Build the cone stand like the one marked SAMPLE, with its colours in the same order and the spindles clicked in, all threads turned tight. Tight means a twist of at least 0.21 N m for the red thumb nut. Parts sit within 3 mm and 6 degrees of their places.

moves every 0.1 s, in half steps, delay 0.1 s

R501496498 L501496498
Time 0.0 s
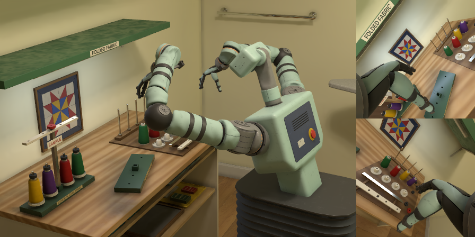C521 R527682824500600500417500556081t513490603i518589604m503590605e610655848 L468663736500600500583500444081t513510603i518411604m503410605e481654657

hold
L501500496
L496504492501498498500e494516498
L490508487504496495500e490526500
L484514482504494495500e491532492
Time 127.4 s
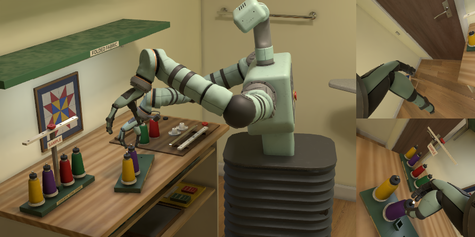C521 R448703721500600500402500480021t513523604i518555605m503557605e508674790 L459645613500600500582500557081t513510603i518411604m503410605e541628596

R498468586500512500500t501513496i500493498m500496499
R495484602500514500500t500498500i500499500m500500501
R494494606500516500500t500504499i500495499m500498500
R496496604501516498500t499493503i500504502m500500501
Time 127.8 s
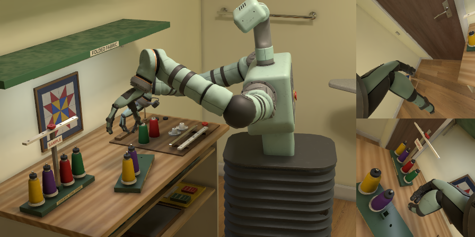C521 R447696737500600500401499488006t513532602i518549604m503553604e509672802 L459645613500600500582500557081t513510603i518411604m503410605e541628596

R496496604501516498500t500496502i500503501
R496496604500516500500
R496494604500516500500t500499500
R497496606500516500500
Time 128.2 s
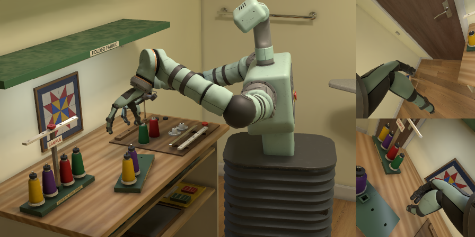C521 R445696760500600499400500500014t513526605i518552605m503553605e515673816 L459645613500600500582500557081t513510603i518411604m503410605e541628596

R496496607500514500500
R494496606501514498500
R496496604501516498500
R496496604502516501500
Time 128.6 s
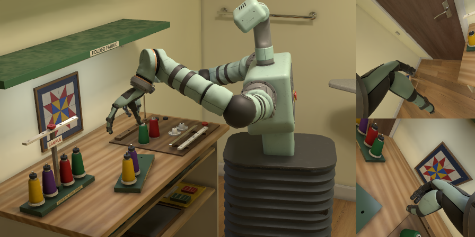C521 R444695783500600499401501511015t513526604i518553605m503553605e522672828 L459645614500600500582500557081t513510603i518411604m503410605e541628596

R496496604502516501500
R497496606502516501500
R497496606500516500500
R496496604500516500500
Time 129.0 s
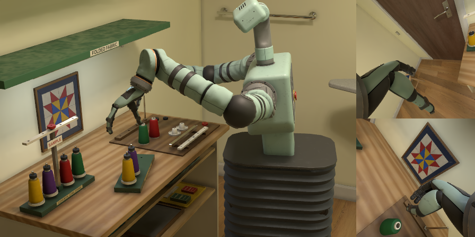C521 R442695806500600500403500523015t513526604i518553605m503553605e529670836 L459645613500600500582500557081t513510603i518411604m503410605e541629596

R496496604502516501500
R496496604502516501500
R496494604500514500500
R496494604500514500500
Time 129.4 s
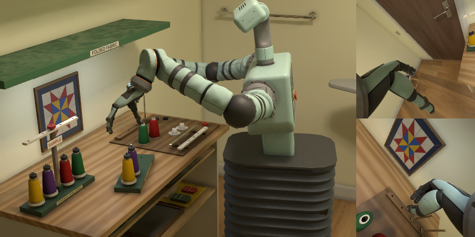C521 R441695829500600499406500535015t513526604i518553605m503553605e533667841 L459645614500600500582500557081t513510603i518411604m503410605e541628596

R495496602502516501500
R496500597502516501500
R498508583502514501500
R500522548
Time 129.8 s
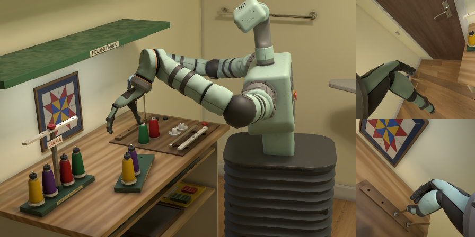C521 R439695852500600499411501545015t513526604i518553605m503553605e533664842 L459645614500600500582500557081t513510603i518411604m503410605e541628596

R501524518
R502514504
hold
hold
